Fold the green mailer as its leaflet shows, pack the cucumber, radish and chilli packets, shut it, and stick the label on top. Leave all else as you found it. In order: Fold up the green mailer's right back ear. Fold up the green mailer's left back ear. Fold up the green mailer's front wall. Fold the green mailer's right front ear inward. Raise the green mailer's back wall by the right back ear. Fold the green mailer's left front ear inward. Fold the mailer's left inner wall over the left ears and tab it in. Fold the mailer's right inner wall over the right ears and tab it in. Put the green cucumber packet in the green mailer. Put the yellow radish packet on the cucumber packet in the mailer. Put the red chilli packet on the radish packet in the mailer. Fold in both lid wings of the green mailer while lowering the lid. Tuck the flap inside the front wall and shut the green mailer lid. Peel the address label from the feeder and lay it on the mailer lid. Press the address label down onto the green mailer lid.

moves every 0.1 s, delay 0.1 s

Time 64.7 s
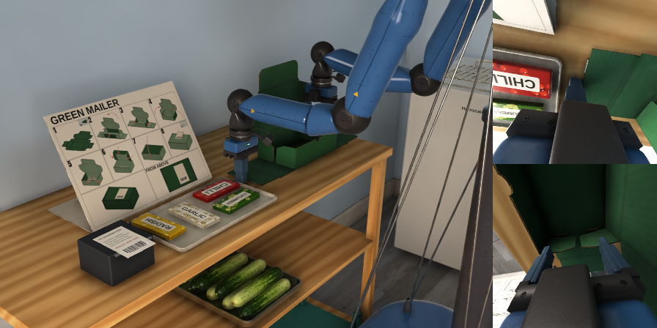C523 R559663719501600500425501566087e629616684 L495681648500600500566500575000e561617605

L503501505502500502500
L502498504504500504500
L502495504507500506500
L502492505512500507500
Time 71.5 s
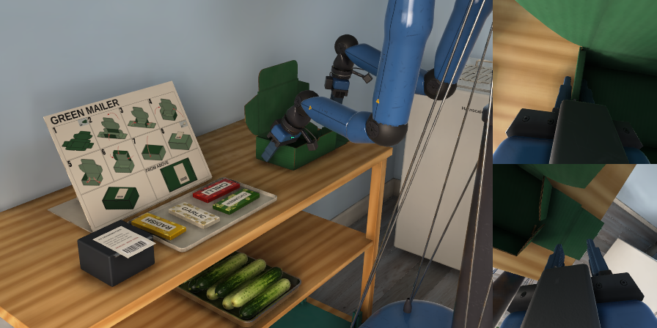C523 R575661738491599509511492599037e640619684 L515677683454584530566510575016e582621597

R523533530493540496470
R519529524494531496500
R513521517495522497500
R506511509497512498500
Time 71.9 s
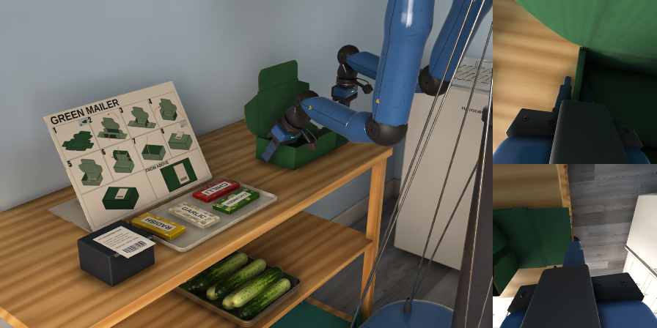C523 R585674750499600501564500577000e639617691 L515677683454584530566510574016e582621597

hold
R499501501
hold
R499503501
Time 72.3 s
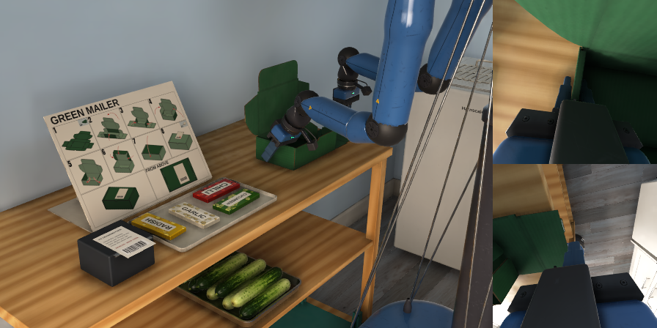C523 R586675751500600500566500575000e638617692 L515677683454584530566510574016e582621597

R499512502
R498519502
R498517501
R498510500
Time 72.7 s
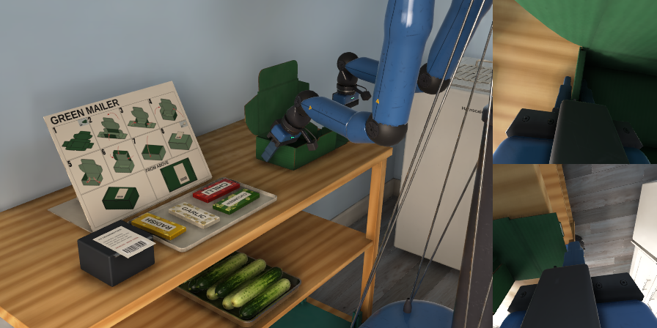C523 R585681751500600500566500575000e638617692 L515677683454584530566510574016e582621597

R496505497
R494502495
R494501496501500501500
R496500498502501502500
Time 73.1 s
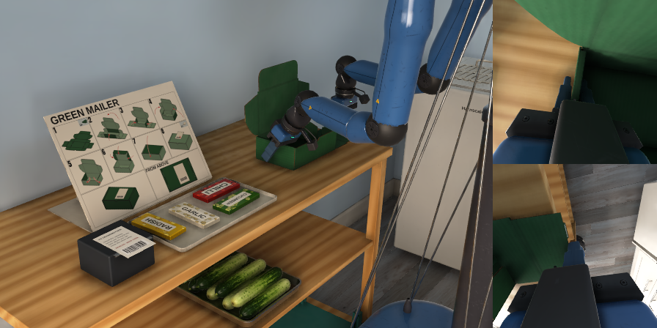C523 R584681750500600500566500575000e638617691 L515677683454584530566510574016e582621597

R496497498503500505500
R496494498505500508500
R496492497505500513500
R495491497503500518500
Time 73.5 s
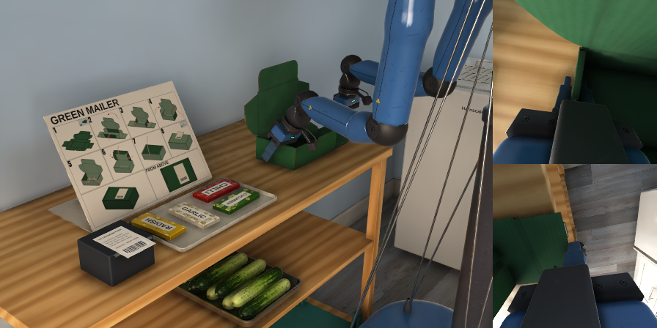C523 R584679749488599509567501574000e644619685 L515677683454584530566510574016e582621597

R495490497499501522500
R495489496494502525500
R494489496489503526500
R493488495485503525500
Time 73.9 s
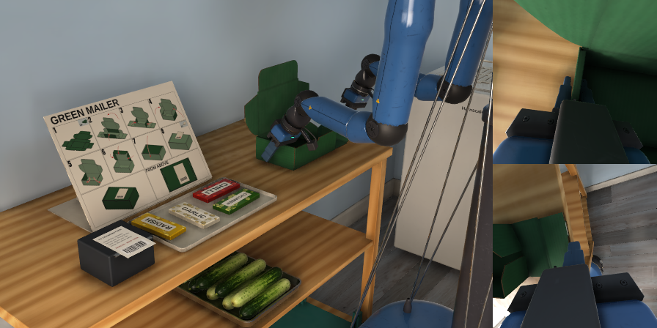C523 R583674748459591506565525572000e650621680 L515677683454584530566510574016e582621597

R491485494485503522500
R488483492487503518510
R484483490493502512508
R481482490499502506516
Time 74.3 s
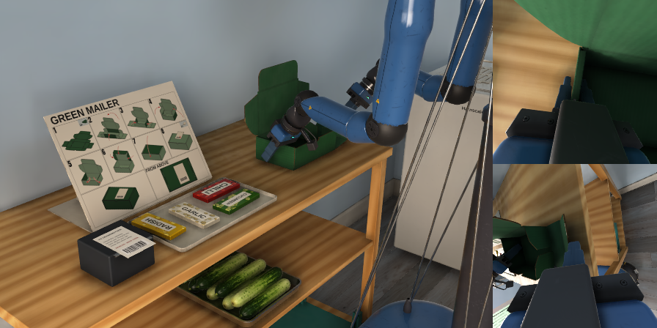C523 R579667745434575492555556562000e653621679 L515677683454584530566510574016e582621597

R477481489501503503500
R475482488502503503517
R478487483505502502500
R484493478507502499512
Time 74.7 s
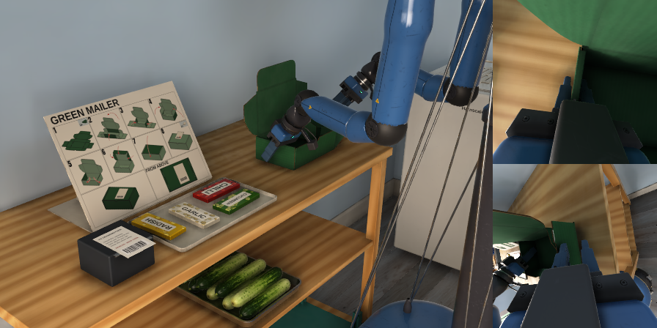C523 R570659740430571497555556562026e654621676 L515677683454584529565510575017e582621597

R485496480507502498500
R483497486507501497511
R482498491507501495500
R483499492507500494508
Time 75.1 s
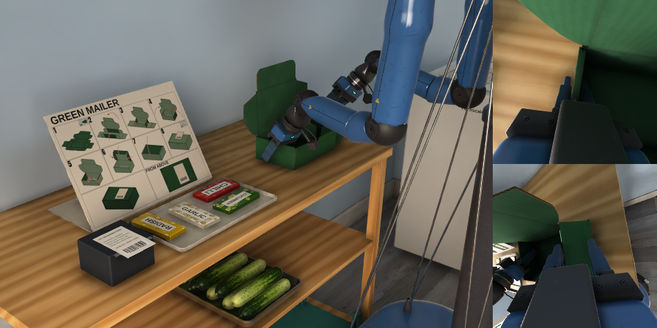C523 R563657732433574507559546566049e657621671 L515677683454584529566510575016e581621597

R486496492509500492500
R488494492511500490503
R488497491511500490500
R487502490511500490500
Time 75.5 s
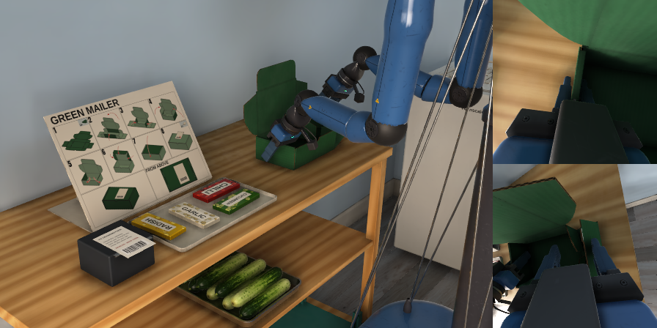C523 R557655727446581521565525572060e654621672 L515677683454584529566510575016e582621597

R487506490512500490500
R487509490511499490500
R488513491508499492500
R490517494506500495500
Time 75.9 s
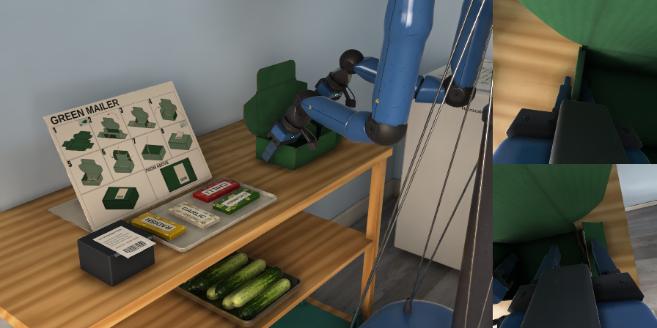C523 R552658723457584534566503575060e650621674 L515677683454584529566510575016e582621597

R493522497
R495525500
R497526502
R498532503498499500497
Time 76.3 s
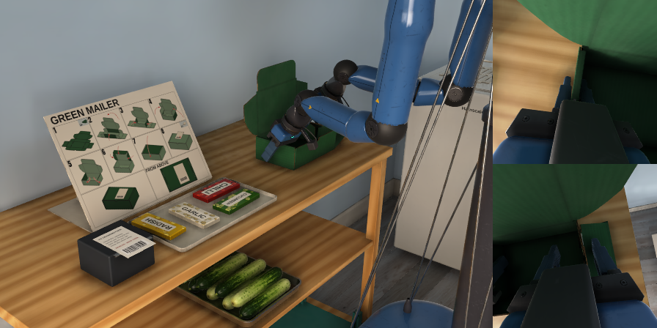C523 R551664722459583538567499574060e649621674 L515677683454584529566510575016e581621597

R499525507 L499509500
R503517507499500500467
R505509506
R504503505501500499465
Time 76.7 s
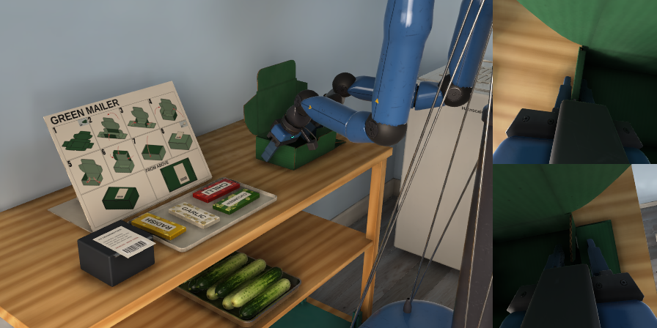C523 R551674724460584537566499575038e649621674 L515677683454584529566510575016e582621597

R502501504502500498500
R502501504502500497500
R502502504502500497500
R502501503503500497500
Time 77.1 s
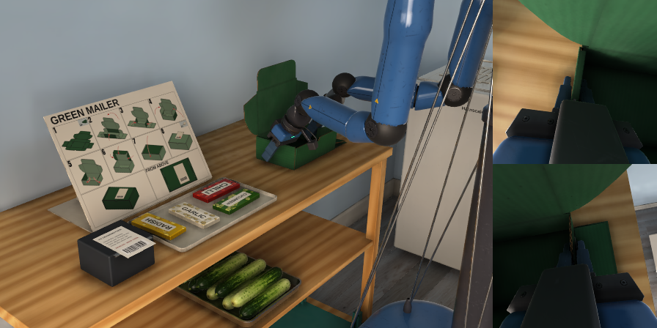C523 R552674725462583540566494575012e649621674 L515677683454584529566510575016e581621597

R502500504502500497500
R502501504502500497500
R502504504
R501508503
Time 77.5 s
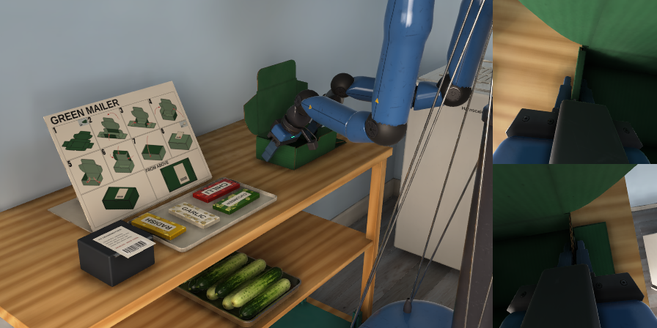C523 R552674725464583542566490575011e648621674 L515677683454584529566510575016e581621597

R502514503
R502519503
R502523504
R502522504
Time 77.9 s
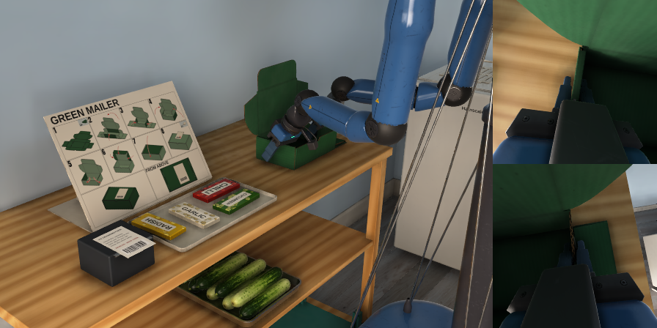C523 R552677725464583543566490574012e648621674 L515677683454584529566510575016e581621598

R501516504499500499497
hold
hold
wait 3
R501516503
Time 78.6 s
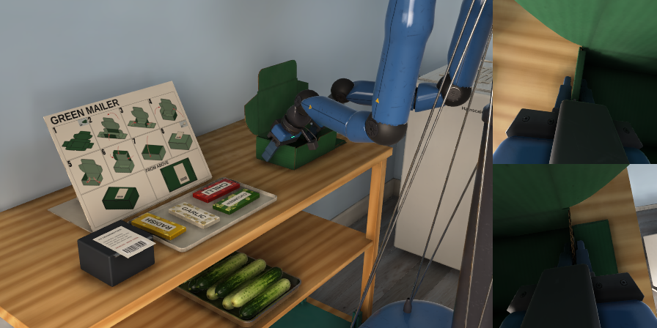C523 R552678725464583543566490574011e647621674 L515677683454584529566510575016e581621598

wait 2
R500510502497500501511
R499502501495500502500
R500493501496500503500
R501483501497500502500
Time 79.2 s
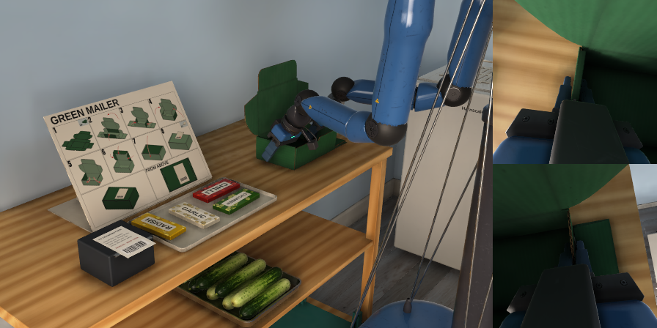C523 R552676725462584539566495575022e649621674 L515677683454584529566510575016e582621597

R502469500497500502500
R503460501496500503500
R509460505495500503500
R515463510493500502500
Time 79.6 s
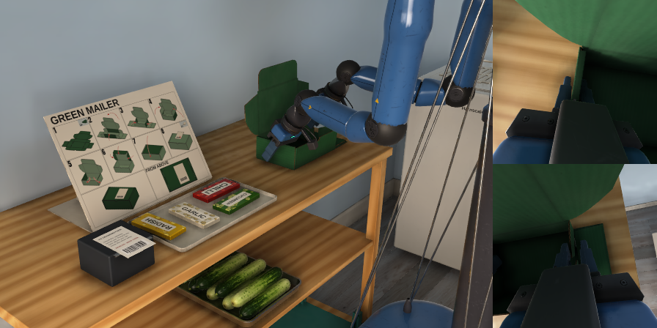C523 R554663725459584535566501575022e650621673 L515677683454584529566510574016e581621597

R522474515489499503500
R526486521485499505500
R528495525483499506500
R527500526483499506500
